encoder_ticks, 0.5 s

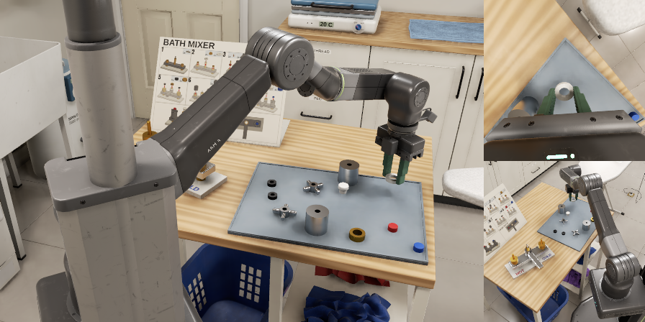R joints 78 71 33 0 76 5, 152 -728 62, 0 0 -100, -99 -13 0, 34. Torso joints 481. Base. Camera -660 67 737, 78 -36 -51, -42 -91 0
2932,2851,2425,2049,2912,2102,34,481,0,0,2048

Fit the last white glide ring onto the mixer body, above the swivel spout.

2840,2688,2677,2046,2825,2143,26,481,0,0,2048
